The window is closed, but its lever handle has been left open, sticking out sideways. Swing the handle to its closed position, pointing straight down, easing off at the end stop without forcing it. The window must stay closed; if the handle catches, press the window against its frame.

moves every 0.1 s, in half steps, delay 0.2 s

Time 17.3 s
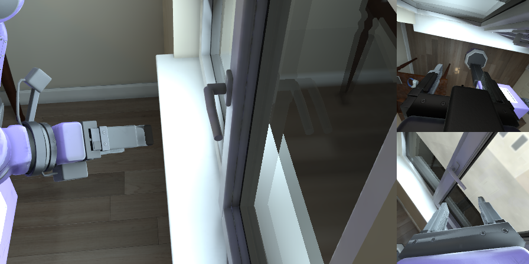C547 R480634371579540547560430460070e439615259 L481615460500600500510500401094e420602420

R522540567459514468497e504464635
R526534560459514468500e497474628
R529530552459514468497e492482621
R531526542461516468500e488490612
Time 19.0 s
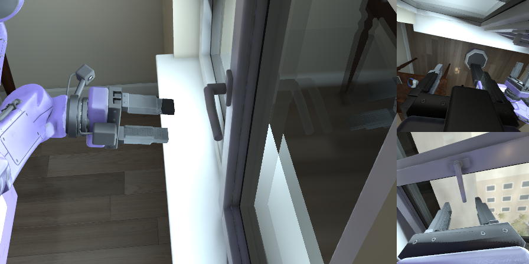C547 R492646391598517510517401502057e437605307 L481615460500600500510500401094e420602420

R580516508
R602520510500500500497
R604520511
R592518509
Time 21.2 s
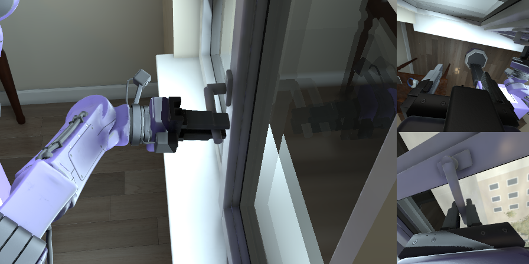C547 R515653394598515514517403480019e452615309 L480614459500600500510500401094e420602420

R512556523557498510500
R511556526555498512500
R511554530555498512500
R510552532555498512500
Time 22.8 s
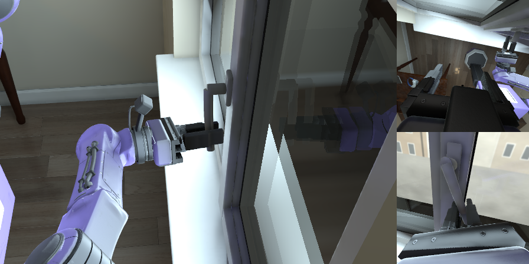C547 R514669407597504526526471408020e466634317 L480614458500600500510500401094e420602420

R509512550539496507500
R508510544531496506500
R509508538522496504500
hold
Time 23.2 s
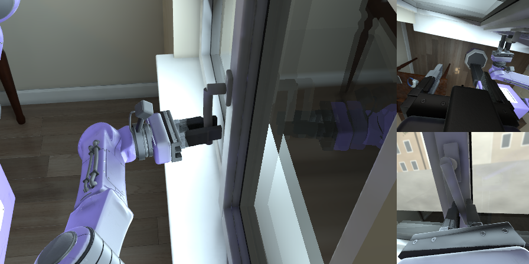C547 R514670412596501526526493404020e468640321 L480614458500600500510500401094e420602420

hold
hold
hold
R510506532
R509506538508496501500
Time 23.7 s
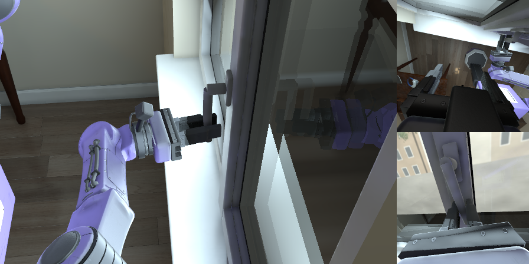C547 R513671413596500526526497404020e468641322 L480614458500600500510500401094e420602420

R508504544
R508504546508496501500
R508502544
R509500540
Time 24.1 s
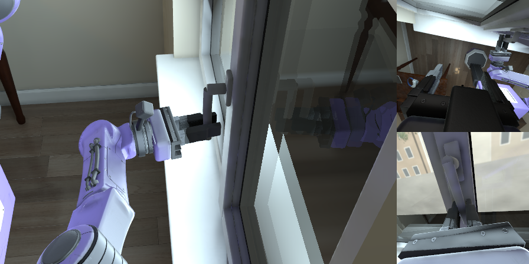C547 R513671414596500526526499404018e468641323 L480614457500600500510500401094e420602420

hold
hold
hold
hold
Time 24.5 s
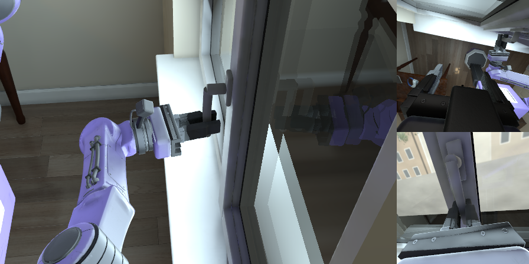C547 R513671416596500526526501404017e468642325 L481614457500600501510501401094e420602420

R503502517
R497502504498496500536
R496502499
hold
hold
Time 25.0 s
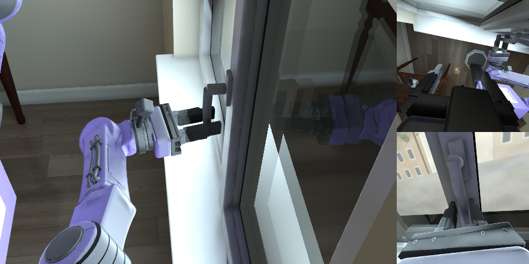C547 R513671417596500528528500404053e468642324 L481615460500600500510500401094e420602420

R495496485
R484498485
R468500488
R441502487
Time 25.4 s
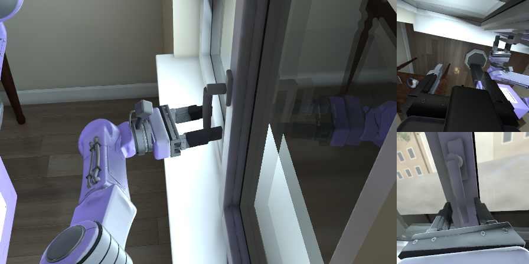C547 R512671415596500528528500404053e468641322 L481614459500600500510500401094e420602420

R420500481
R403500474
R400500470
R409500473
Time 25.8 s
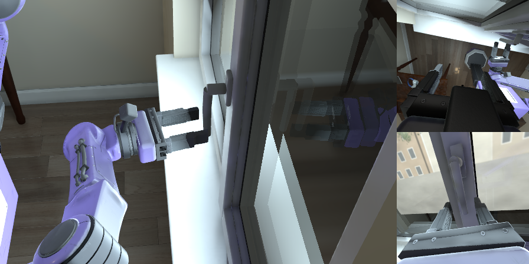C547 R504671413596500528528500404053e467638322 L482615460500600500510500401094e421602420

R429500479500502500500
R455500488
hold
hold
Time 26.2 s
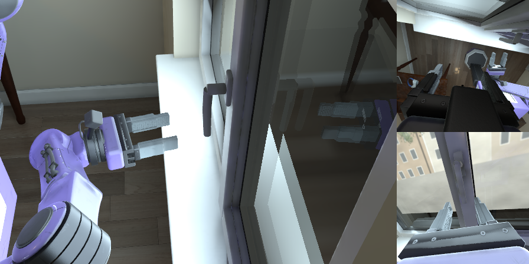C547 R490671409596500528528500404053e461631324 L481615460500600500510500401094e420602420

hold
hold
R500500500
hold
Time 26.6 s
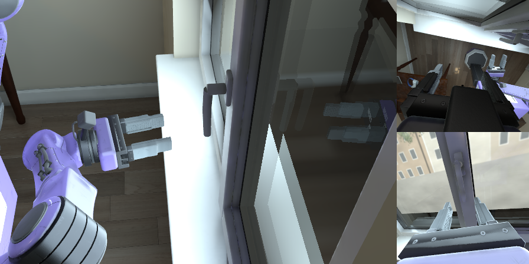C547 R489671409596500528528500404053e461631324 L481615459500600500510500401094e420602420

hold
hold
hold
hold
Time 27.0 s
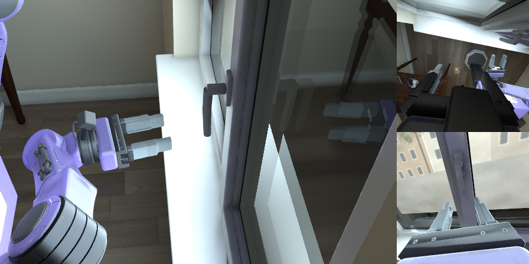C547 R489671409596500528528500404053e461631324 L481615460500600500510500401094e420602420

hold
hold
hold
hold
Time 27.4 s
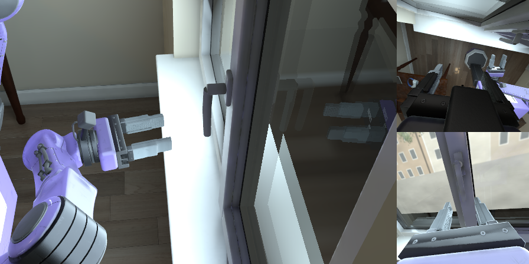C547 R489671409596500528528500404053e461631324 L481615460500600500510500401094e420602420

hold
hold
hold
hold
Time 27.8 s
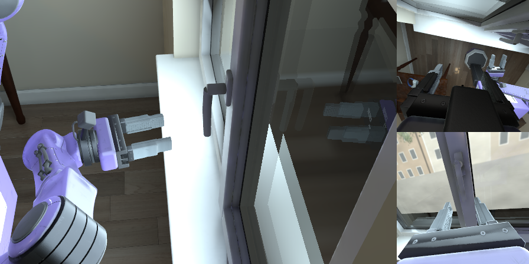C547 R489671409596500528528500404053e461631324 L481615460500600500510500401094e420602420

done
